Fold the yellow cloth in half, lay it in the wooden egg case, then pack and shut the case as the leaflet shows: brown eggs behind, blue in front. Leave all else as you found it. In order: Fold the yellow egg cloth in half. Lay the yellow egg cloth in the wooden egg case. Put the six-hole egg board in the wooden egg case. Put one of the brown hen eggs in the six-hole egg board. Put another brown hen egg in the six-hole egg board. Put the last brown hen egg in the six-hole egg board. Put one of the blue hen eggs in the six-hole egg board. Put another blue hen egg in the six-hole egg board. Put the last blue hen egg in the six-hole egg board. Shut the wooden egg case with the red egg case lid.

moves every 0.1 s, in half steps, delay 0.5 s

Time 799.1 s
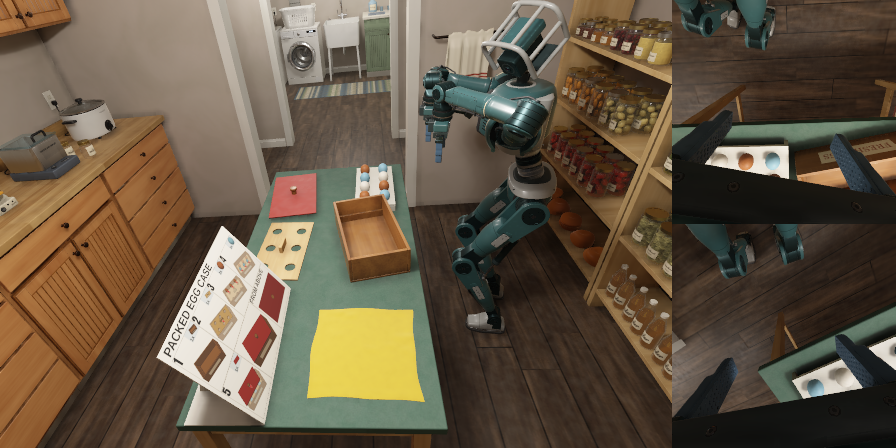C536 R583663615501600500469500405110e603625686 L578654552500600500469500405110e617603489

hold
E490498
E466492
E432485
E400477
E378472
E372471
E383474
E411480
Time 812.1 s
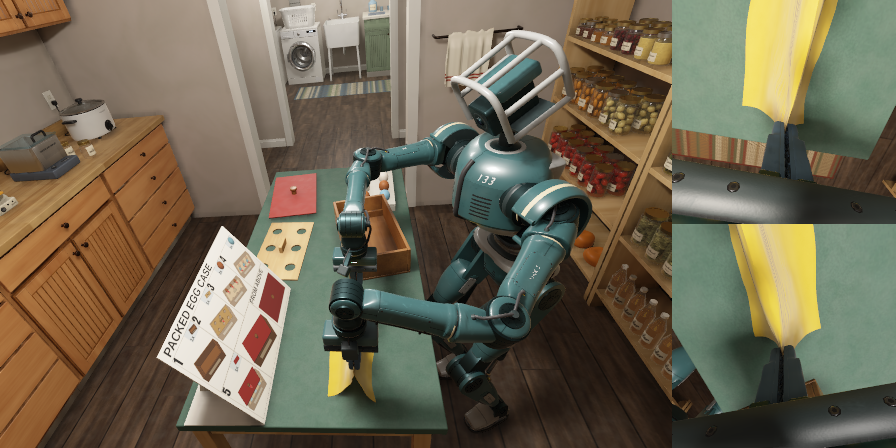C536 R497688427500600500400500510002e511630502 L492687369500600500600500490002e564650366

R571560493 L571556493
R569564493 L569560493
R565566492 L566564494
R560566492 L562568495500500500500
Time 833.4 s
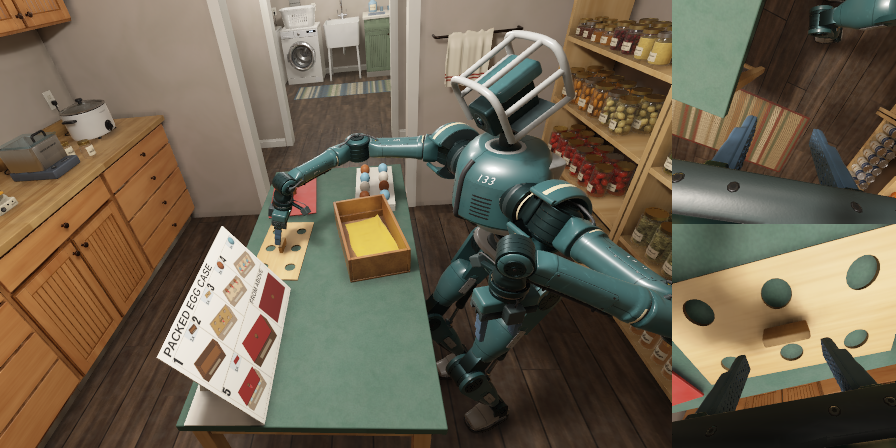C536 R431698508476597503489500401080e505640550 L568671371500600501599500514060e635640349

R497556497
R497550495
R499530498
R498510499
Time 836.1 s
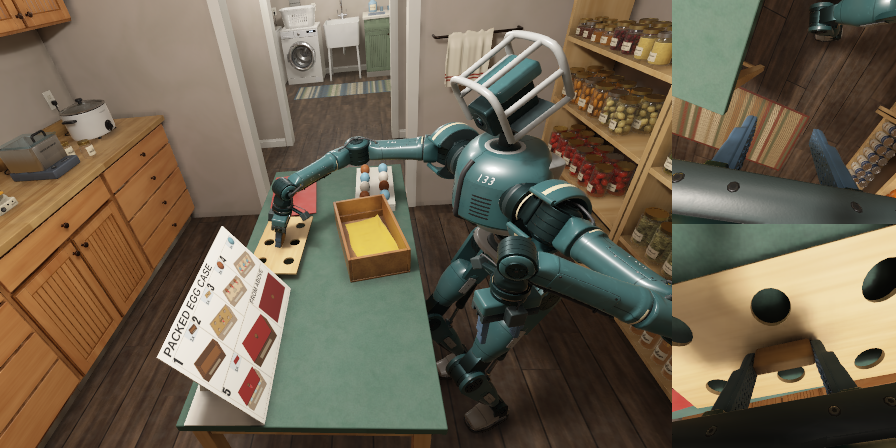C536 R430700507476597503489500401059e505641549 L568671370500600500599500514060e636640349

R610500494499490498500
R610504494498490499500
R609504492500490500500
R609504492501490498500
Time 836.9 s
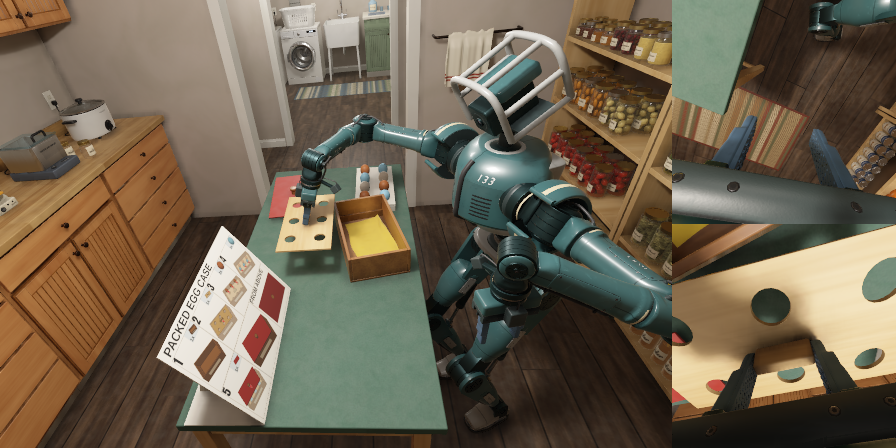C536 R460680506475597500498500400059e513630570 L568671370501600500599499514060e636640349

R604502493501490498500e510494515
R585502495499492498500e507498506
R560504494e502498501
R532502497
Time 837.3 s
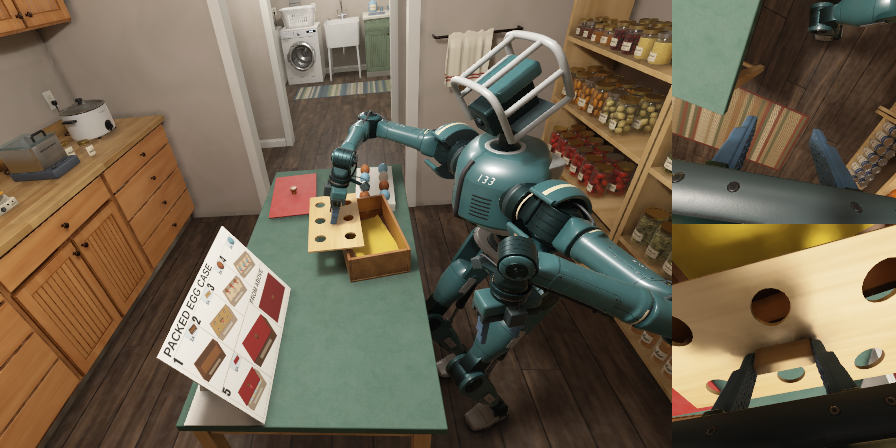C536 R483681505476597498506500400059e518631578 L568671370500600500599500514060e636640349

R511500497501498498500
hold
R500500500
hold
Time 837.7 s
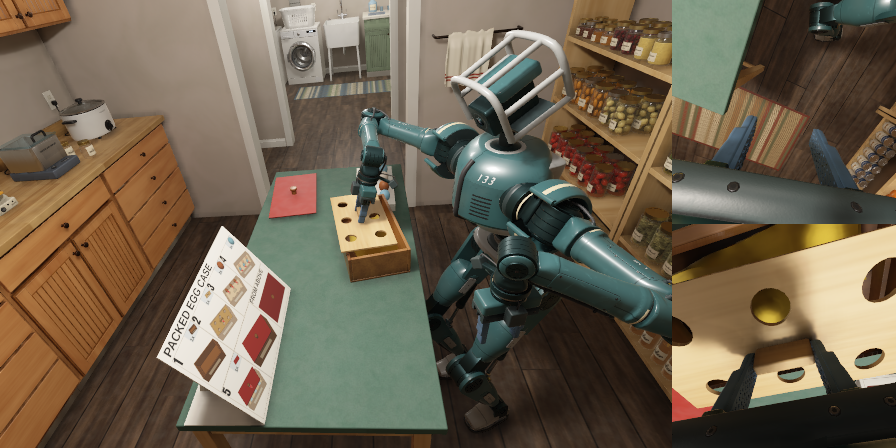C536 R504681504475597497513500401059e521629581 L568671370500600500599500514060e636640349

R502508501
R502516501500498500500
R499516502
R499512502
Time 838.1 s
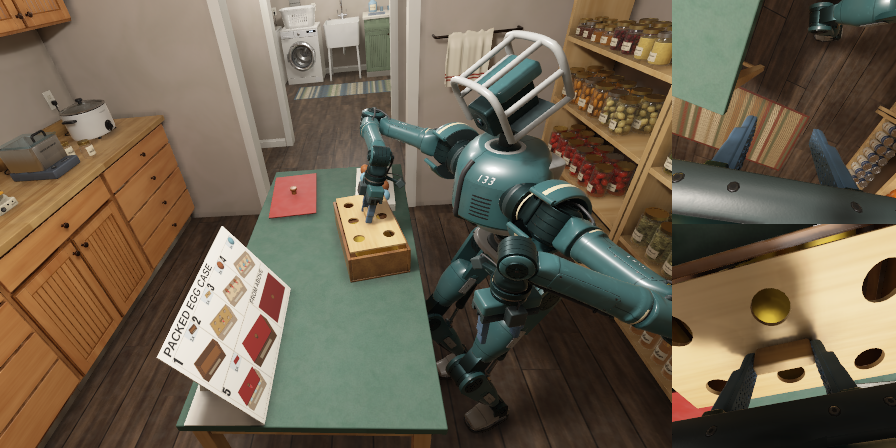C536 R508681503476597496515500401059e520629581 L568671370500600500599500514060e636640349

R500508500
R502506501
R501504502
R503504503
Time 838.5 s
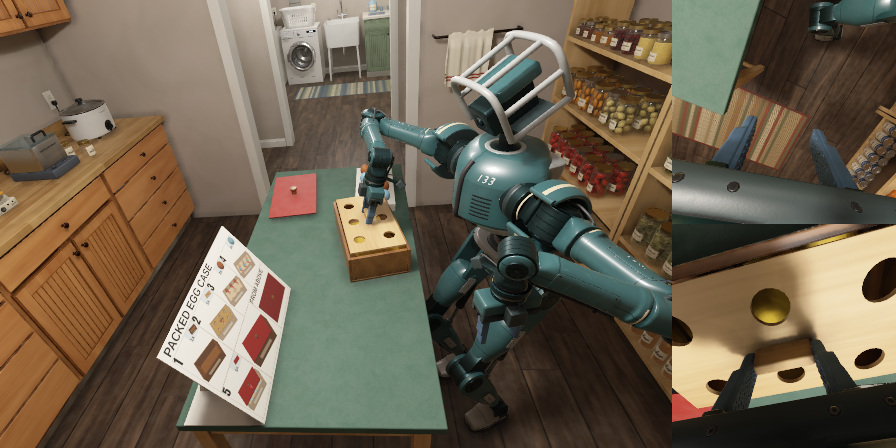C536 R508683503476597496515500401059e520630581 L568671370500600500599500514060e636640349

R501506502
R500506500
R501504498
hold
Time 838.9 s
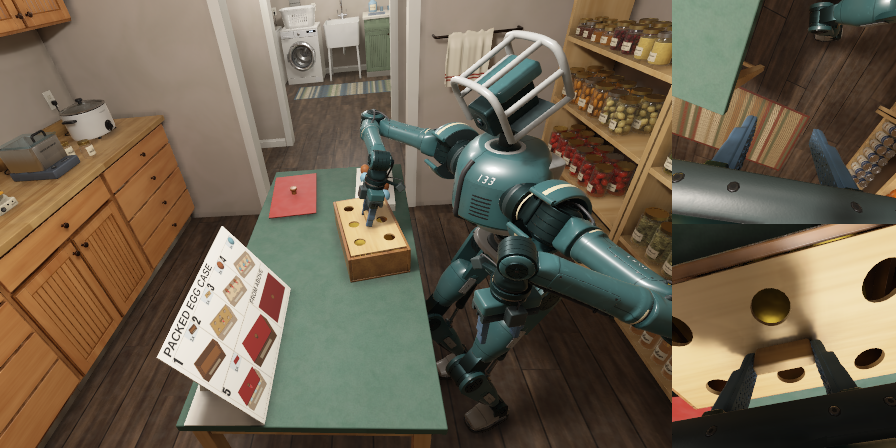C536 R508685504477597496515500401059e520631581 L568671370500600500599500514060e636640349

hold
hold
R500522500
R500544500
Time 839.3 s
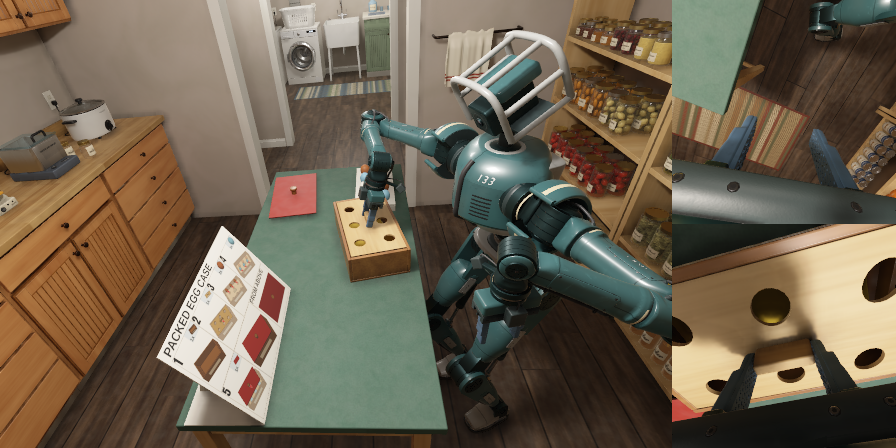C536 R508687504477597496515500401059e521631582 L568671370500600500599500514060e636640349

R499554502
R500550500
R502540501
R500528500
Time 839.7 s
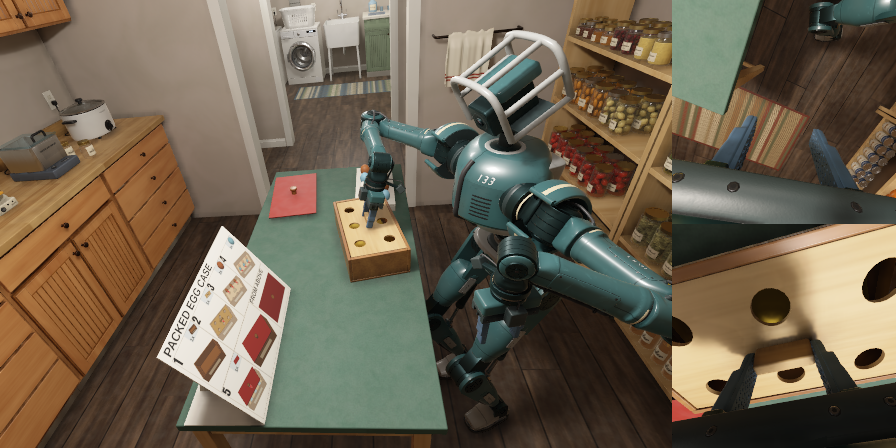C536 R508687504476597496515500401059e520631581 L568671370500600500599500514060e636640349

R500514500
R500506500500500500518
hold
hold
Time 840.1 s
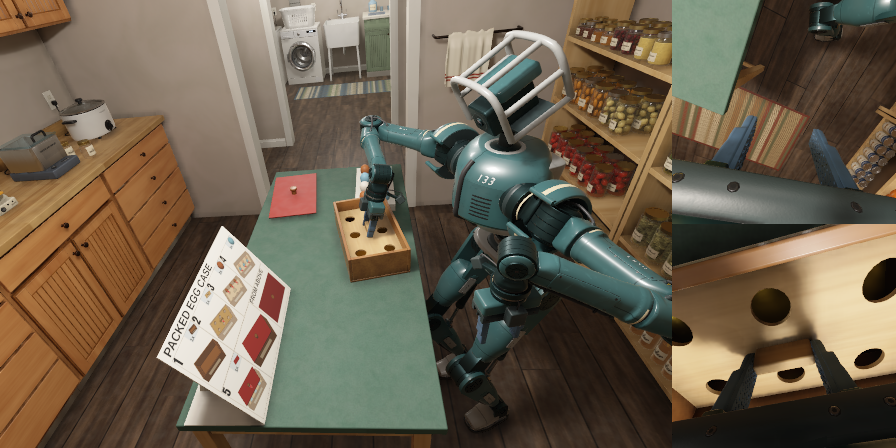C536 R508698504477597496515500401059e520636581 L568671370500600500599500514060e636640349

hold
hold
hold
R500474500
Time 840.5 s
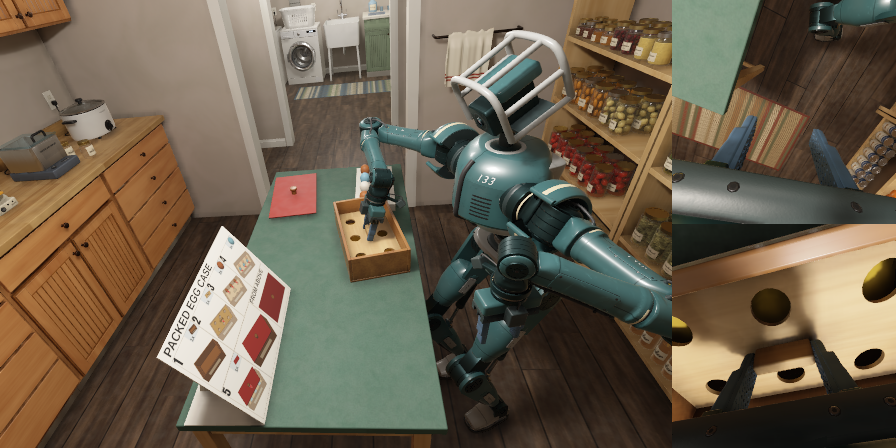C536 R508701504476597496515500401064e519638581 L568671370500600500599500514060e636640349

R501448502
R501426517501504498500e518462518
R502420538501508496495
R501440569500514492500
R500472594501520490496
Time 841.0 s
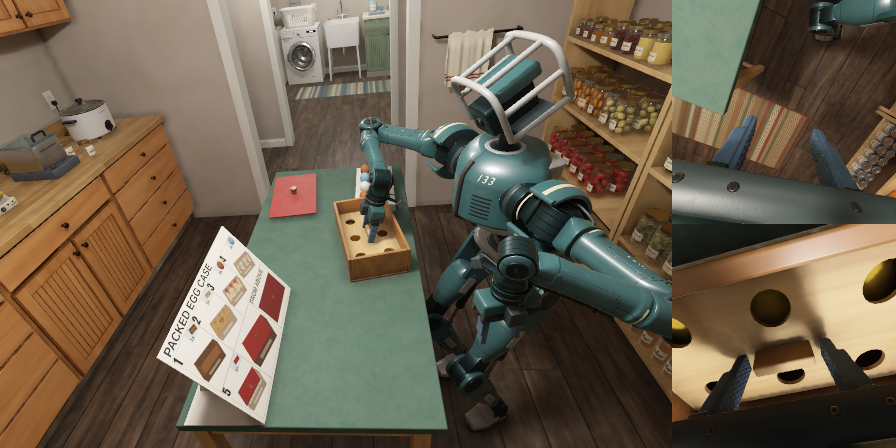C536 R508701504476597496515500401077e519638581 L568671370500600500599500514060e636640349

R501492606501522488500
R502500609501522488496
R502502609501524488500 L501500498
R501502611499524487496
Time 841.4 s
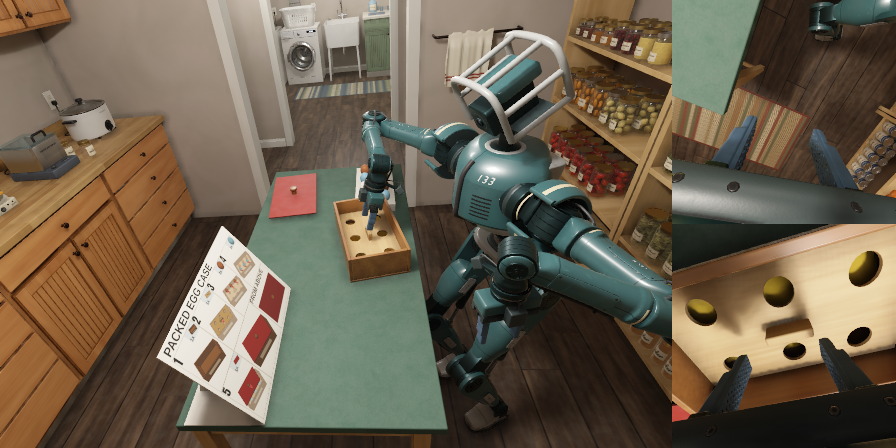C536 R508687508477597497513500401072e523632585 L568671370500600500599500514060e636640349

R501500611499524487500
R502502609499524487496
R501508604499524489500
R501516596499520489500
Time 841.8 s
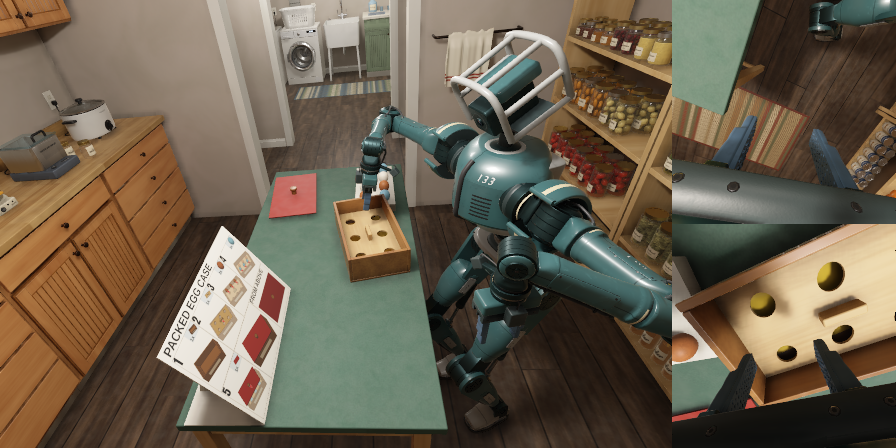C536 R508683528485599500498499400064e541636600 L568671370500600500599500514060e636640349

R501528569500514492500e540516505
R502534538501508496500
R498524514
hold
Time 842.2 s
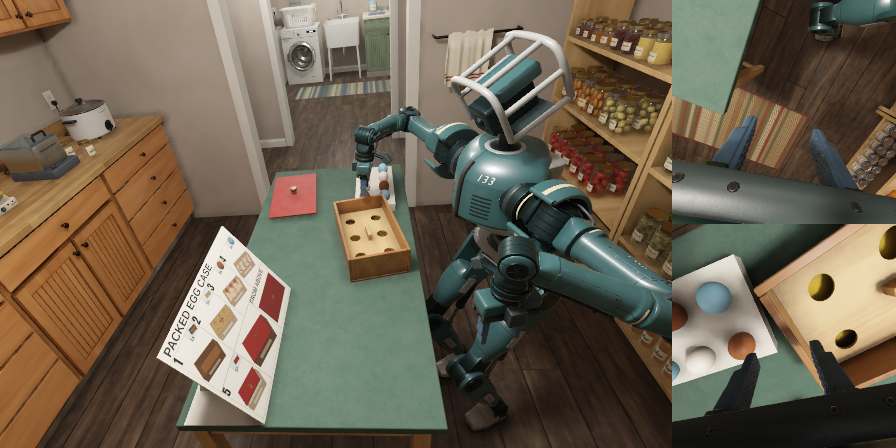C536 R509684551494600500480499402056e560641608 L568671370500600500599500514060e636640349

hold
hold
hold
R500516500
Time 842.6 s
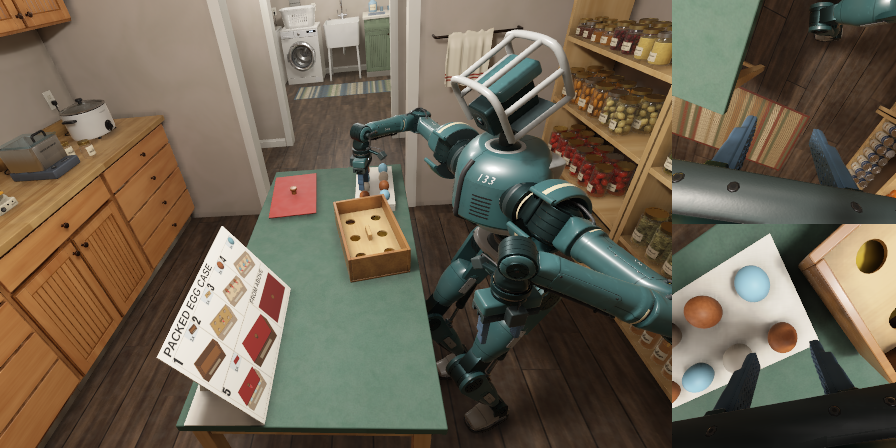C536 R509689566500600500469499405056e570644610 L568670370500600500599500514060e636640349

R500532500
R500546500
R498550501
R499544502
R498534501
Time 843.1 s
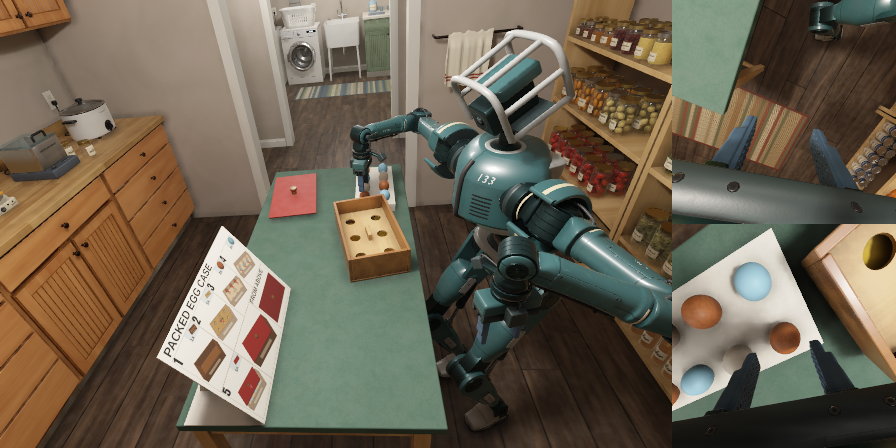C536 R509690567500600500469500405056e570644610 L568671370500600500599500514060e636640349

R500518500
R500506500
hold
hold
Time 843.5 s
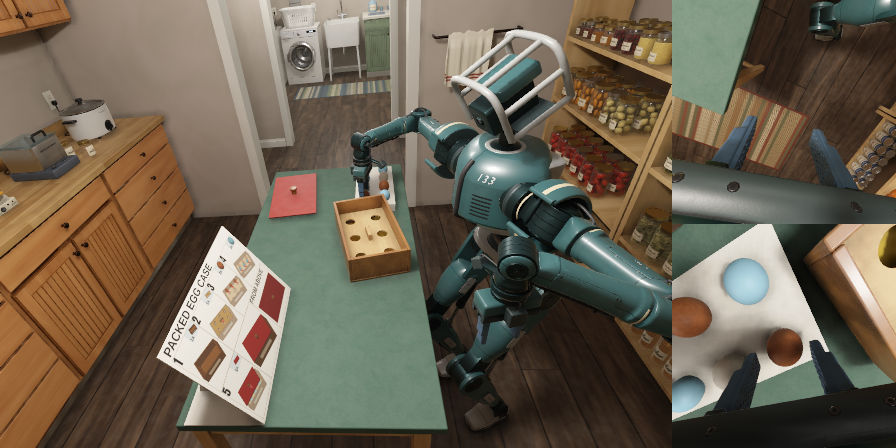C536 R508698567500600500469500405056e570644610 L568671370500600500599500514060e636640349

R500500500501500498484
hold
R500500500500500500500
hold
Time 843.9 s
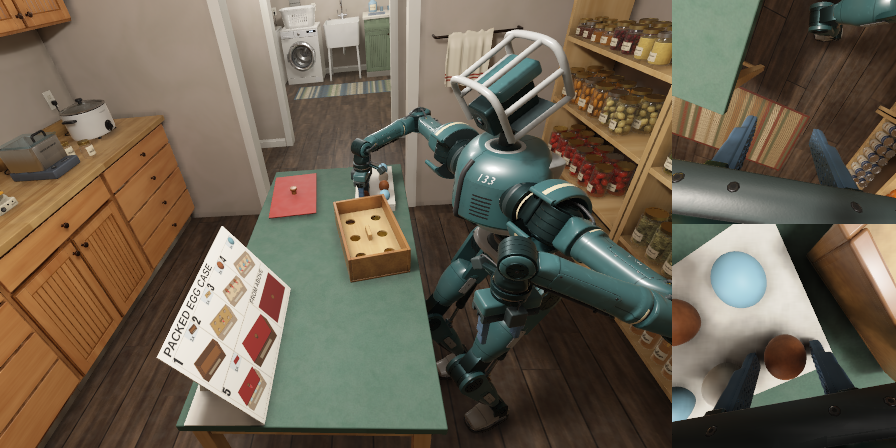C536 R508703567500600500469500405056e570644610 L568671370500600500599500514060e636640349

hold
hold
R499478502
R499450502
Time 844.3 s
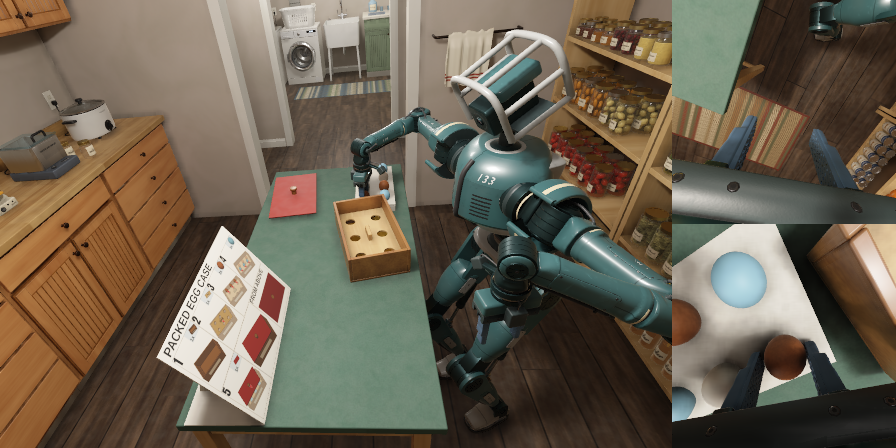C536 R508703567500600500469500405042e570643610 L568671370500600500599500514060e636640349

R500422500
R500406492
R497410468
R494426442500496500500
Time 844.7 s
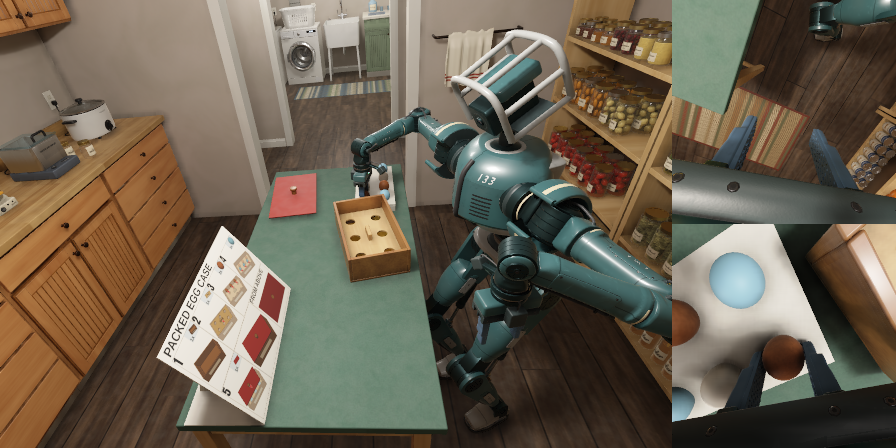C536 R508703567500600500469500405041e570644610 L568671370500600500599500514060e636640349

R491458416500494500500
R491484402500494500500
R489498395498494499500
R489500393498492499500
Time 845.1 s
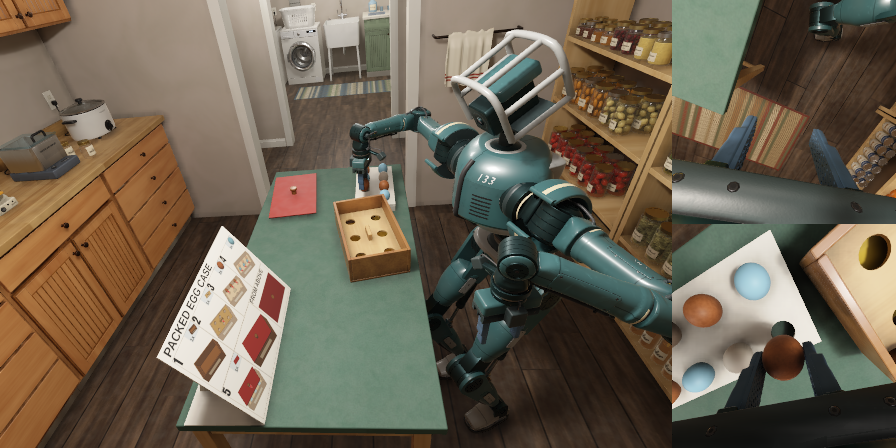C536 R508688566500600500469500405041e569643610 L568671370500600500599500514060e636640349

R489502393500492500500e412468452
R491502393500494500500
R489500395500494500500
R489502395498494499500
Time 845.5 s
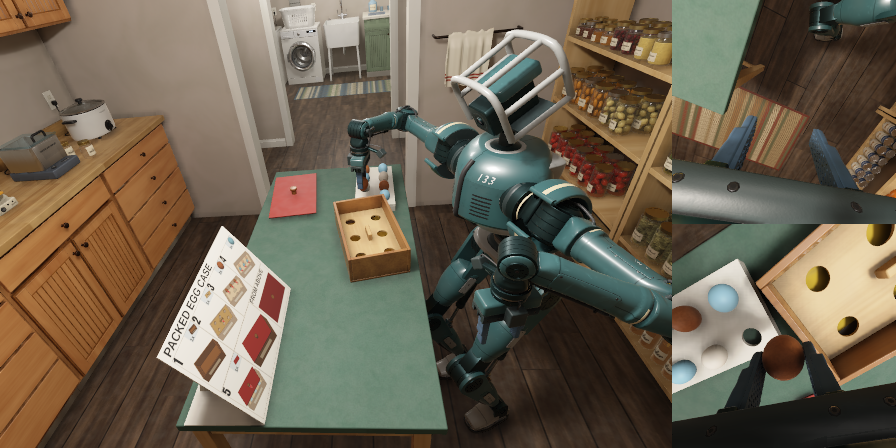C536 R507678548500600500473500404041e555639607 L568671370500600500599500514060e636640349

R489500395498494501500
R491500395498494501500
R491500393498492499500
R489502395500492500500e444482405
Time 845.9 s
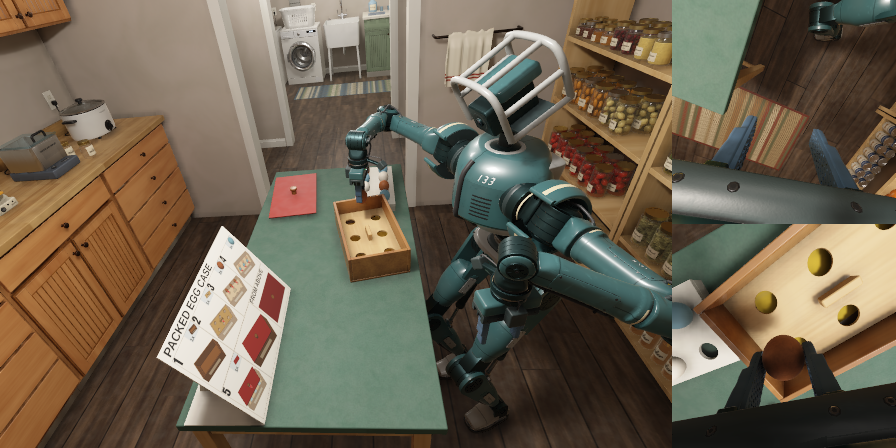C536 R505678525500600501478501403041e536633596 L568671370501600500599500514060e636641349

R489502395500494500500e453482403
R490500399499494502500
R494500421
R495500444498496499500
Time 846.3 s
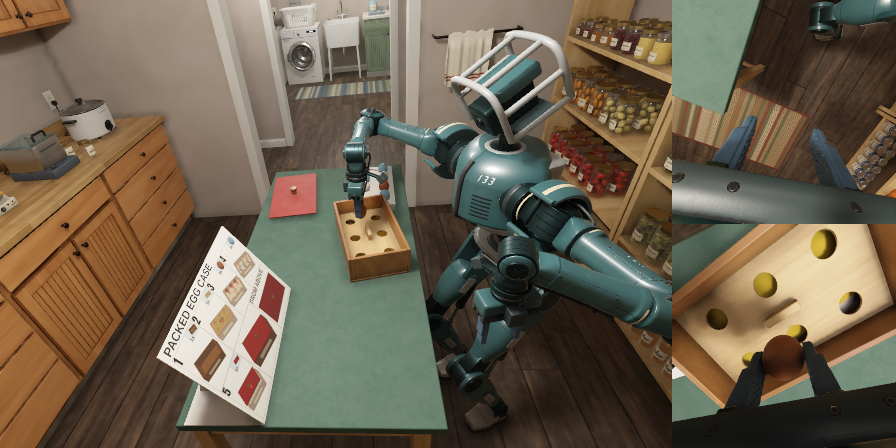C536 R503679503500600500482500402041e519629579 L568671370500600500599500514060e636640349

R498500472
R498500491
R498500499499500502500
R500500500
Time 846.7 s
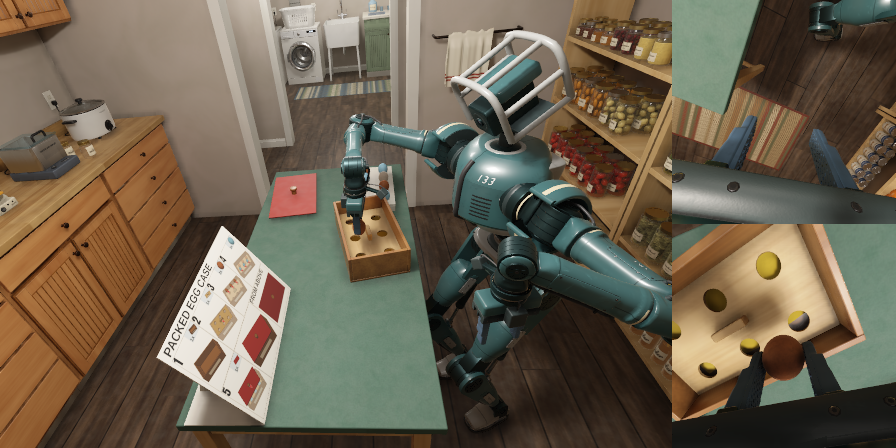C536 R501679482500600501487501401041e509626559 L568671370501600500599500514060e636641349

hold
R500502500
R499518502
R501540502
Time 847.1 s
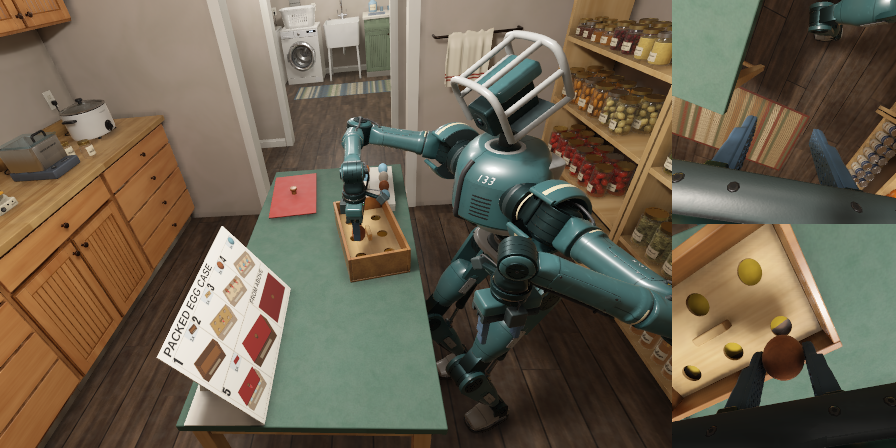C536 R500679477501600500488500401041e507626552 L568671370500600500599500514060e636640349

R503564505
R505576506
R503574505
R501560502
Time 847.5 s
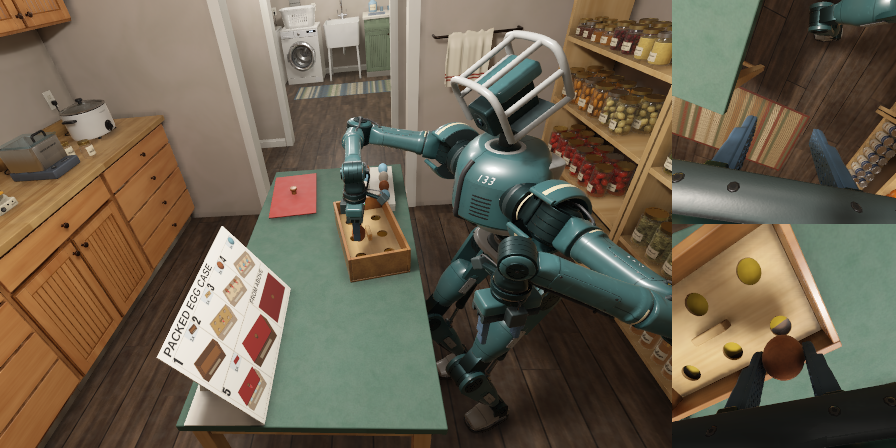C536 R500680476500600500488500401041e507626552 L568671370500600500599500514060e636640349

R501542502
R502526501
R500512500
R502506501500498500514
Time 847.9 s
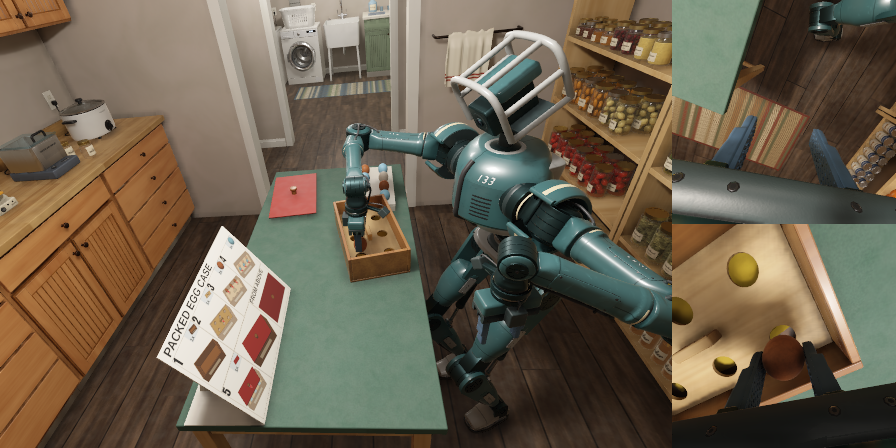C536 R501693477500600500488500401041e506632552 L568671370500600500599500514060e636641349

hold
hold
hold
hold
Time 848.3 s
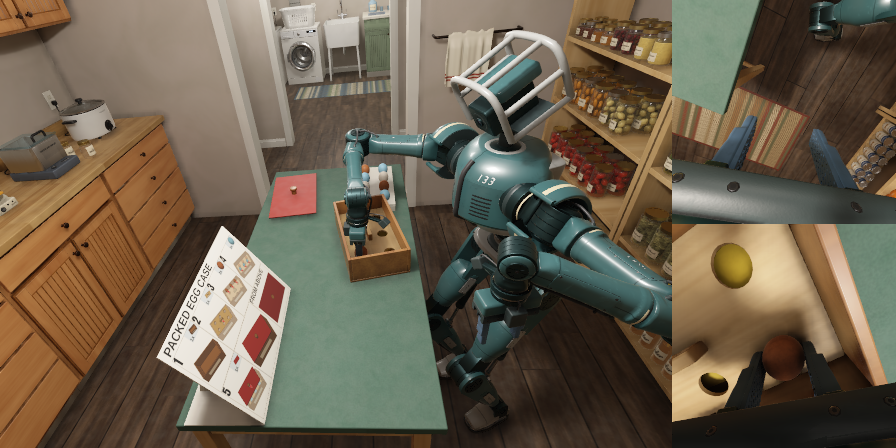C536 R501701478500600500488500401041e506636553 L568671370500600500599500514060e636640349

hold
R500474500e501482502
R501448502e503468503
R503424518500502500500
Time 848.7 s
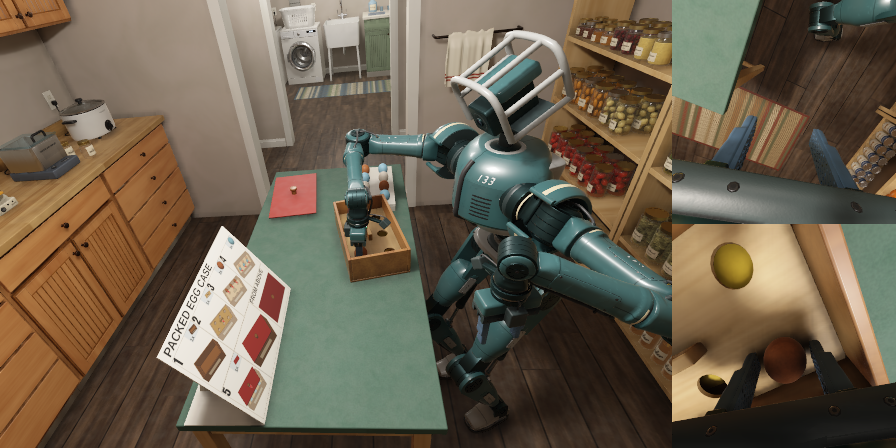C536 R501702478500600500489500401055e506637553 L568671370500600500599500514060e636641349

R510418538
R518438568500504500500
R526470591500506500500
R528492604501506498500
R530498606501506498500
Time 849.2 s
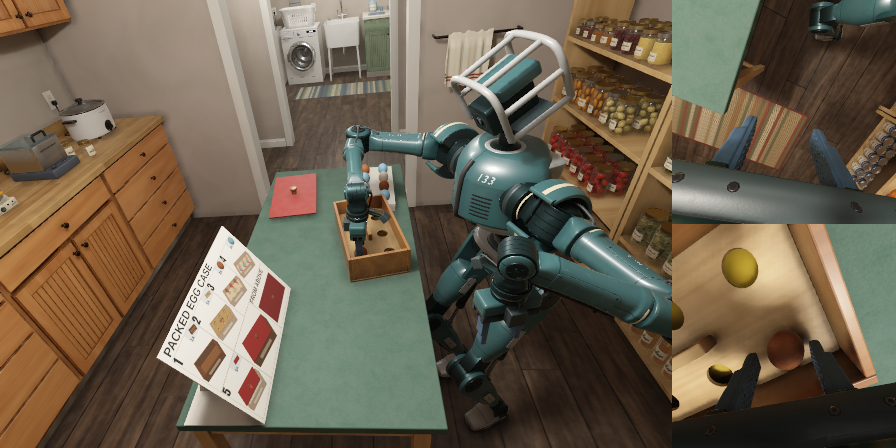C536 R501695478500600500489500401055e506633553 L568671370500600500599500514060e636640349

R530500606501506498500
R530500606502506501500
R530500606502506501500
R530500606502506499500
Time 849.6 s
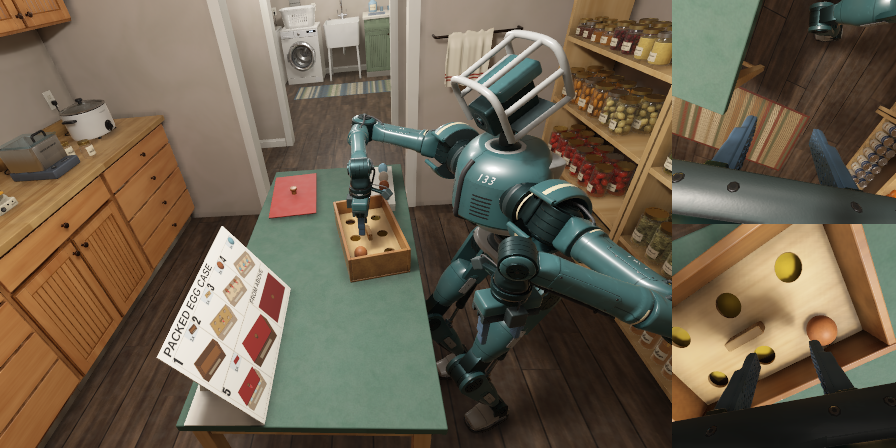C536 R505684494500600500485500401055e511629566 L568671370500600500599500514060e636640349

R530500606501506498500
R530500606501506498500
R530500606502506501500
R530500606502506501500
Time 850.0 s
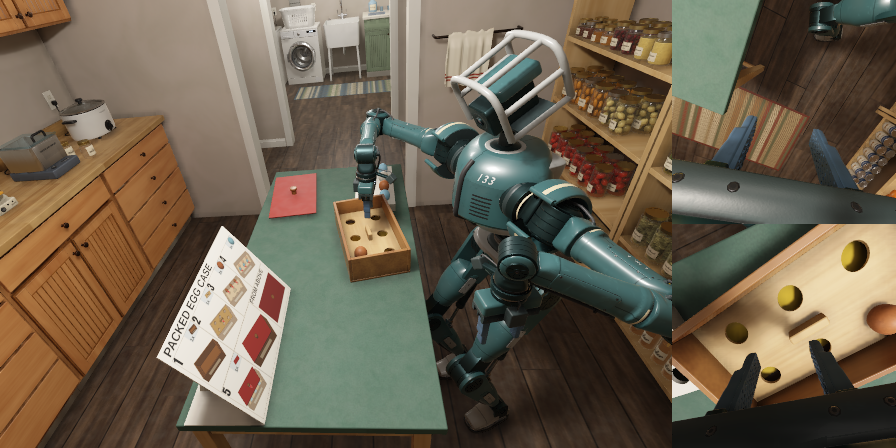C536 R511684516500600500481500402055e525632587 L568671370500600500599500514060e636640349

R530500606501506498500e623540529
R530500606501506498500e618544517
R530502606501506498500e611530505
R530502606502506499500e614504502
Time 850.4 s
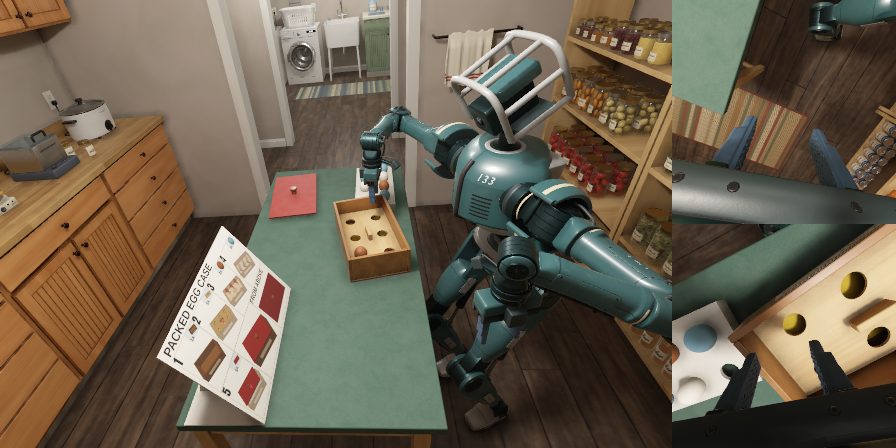C536 R517684538500600499477499403055e548638604 L568671370500600500599500514060e636640349

R530506604502506501500e607478491
R528512598502506501500e593474487 Le500502500
R519524570
R510534538
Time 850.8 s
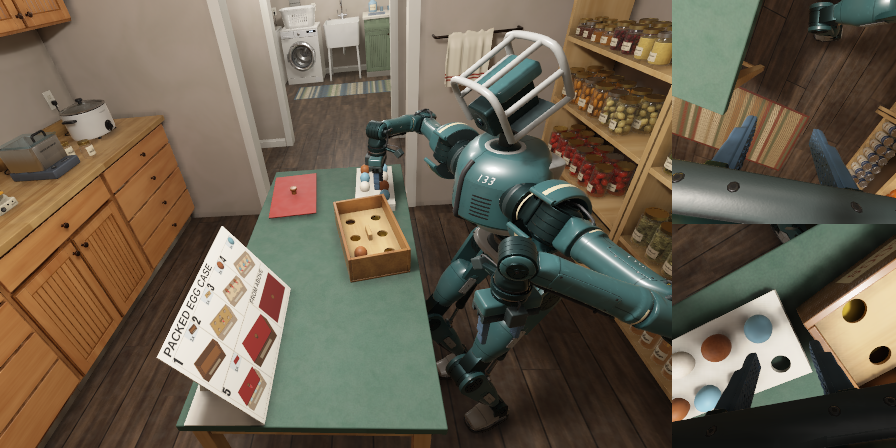C536 R524684560500600499473499404055e574646611 L568671370500600500599500514060e636641349

R502524513
R501510504
hold
hold
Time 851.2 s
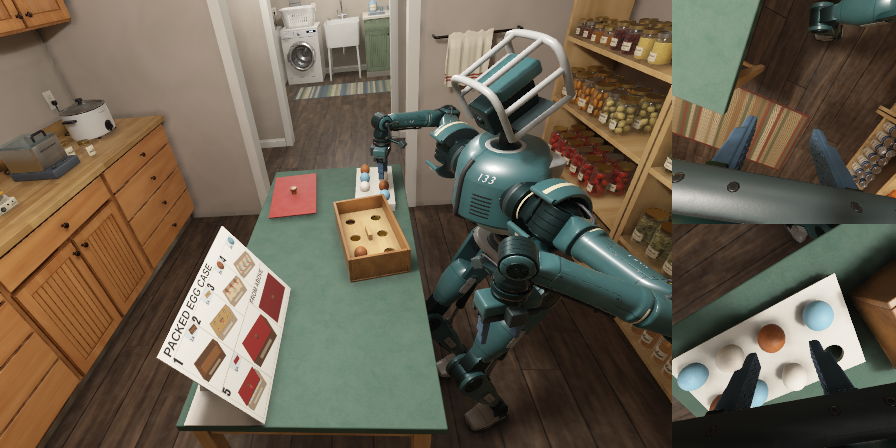C536 R530686581500600499469499405055e597644609 L568671370500600500599500514060e636640349

R498516499
R496532499
R496546501
R498550501
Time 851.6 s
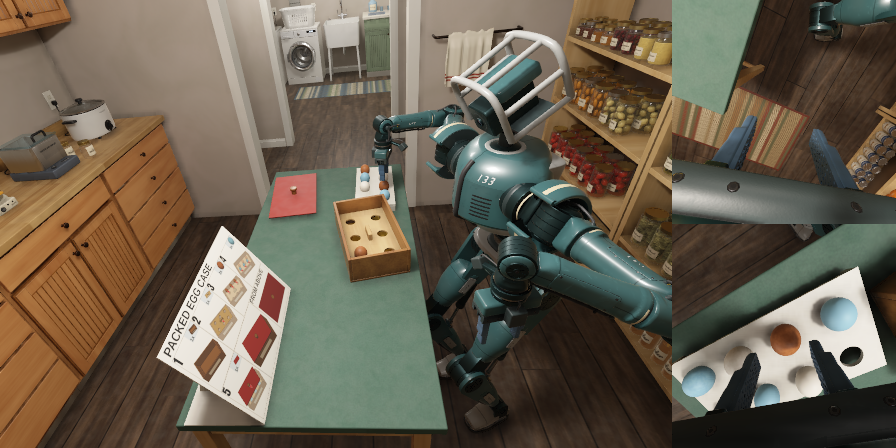C536 R530690584500600500469500405055e601644608 L568671370500600500599500514060e636640349

R498544501e500504500
R498534501
R498518501
hold
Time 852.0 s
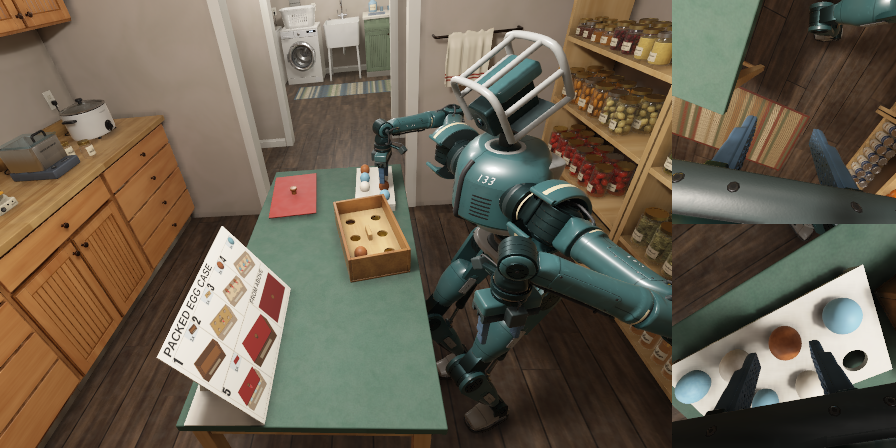C536 R530693584500600500469500405055e601643608 L568671370500600500599500514060e636640349

R500500500
R501500498500500500485
hold
R500500500
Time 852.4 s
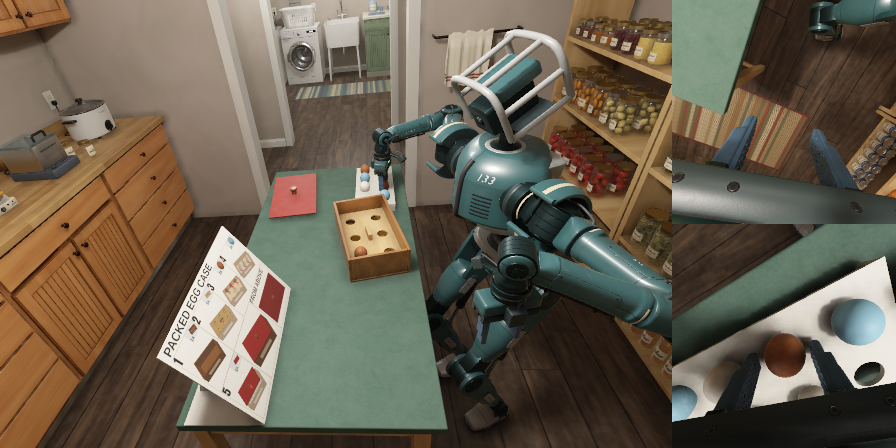C536 R529703585500600500469500405055e601643608 L568671370500600500599500514060e636640349

hold
hold
hold
R501474502
R500444500
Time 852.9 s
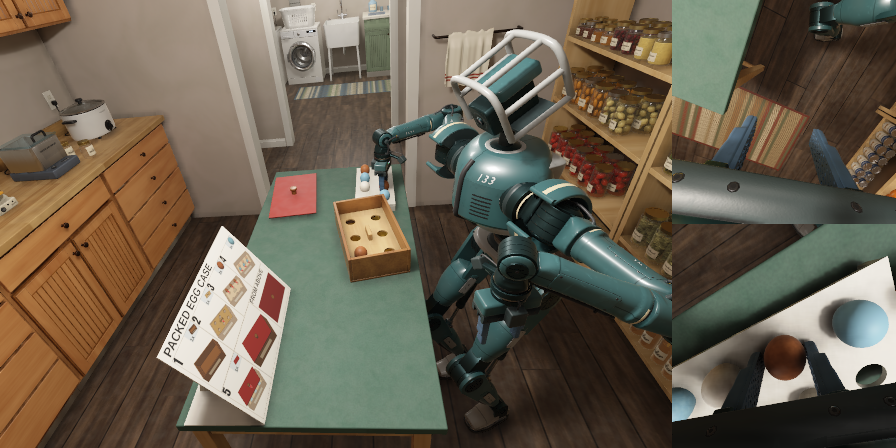C536 R529703584500600500469500405042e601643608 L568671370500600500599500514060e636640349

R496418491e489504503
R490406478e471492508
R479422450500496500500e444478513
R467448420501494498500
R460474401501494498500
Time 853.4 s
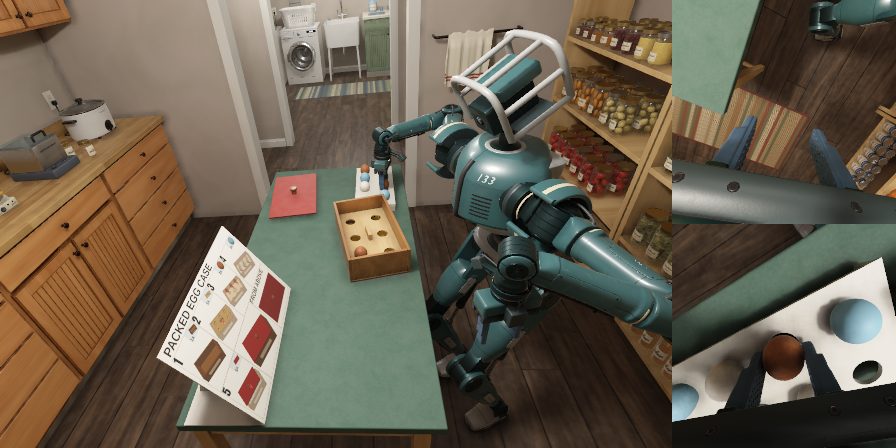C536 R529699585500600500469500405041e601643608 L568671370500600500599500514060e636640349

R458488394500494500500
R458494392499492502500
R458494394500492500500
R456494394500492500500
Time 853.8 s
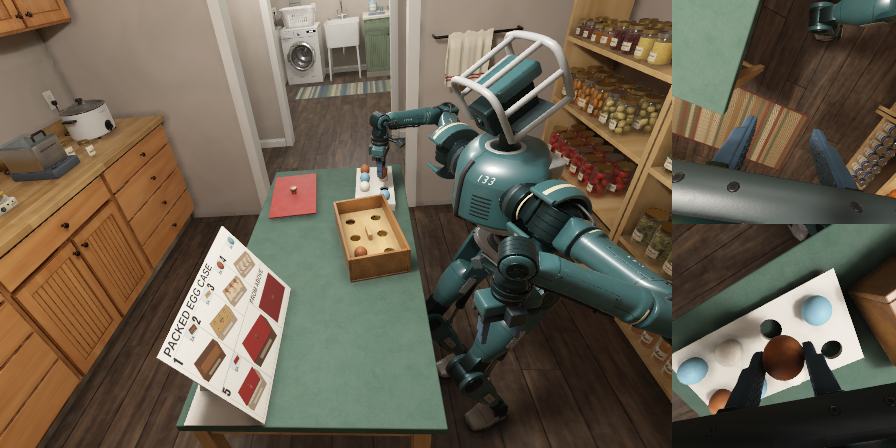C536 R527684579500600500470500405041e595641610 L568671370501600500599500514060e636641349

R458494394498492499500
R458494394498492501500e379496444 Le500502500
R458494394499494502500
R458492394499494502500
